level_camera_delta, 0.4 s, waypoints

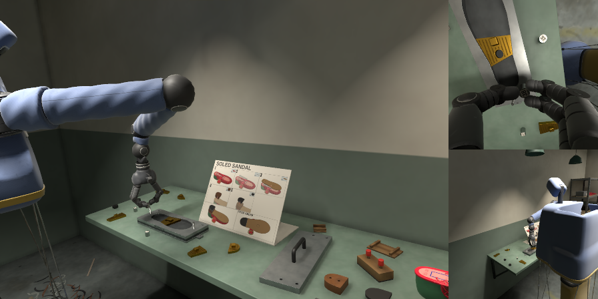R -401 519 1403, -2 100 2, -87 -1 -49, 8, tips 0 -18 158, 15 13 160, -15 13 160. Base. Camera 620, -2 20 98, 100 8 0

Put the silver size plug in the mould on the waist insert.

R574520482501513500492t500503499i500498499m500497499 B500501500
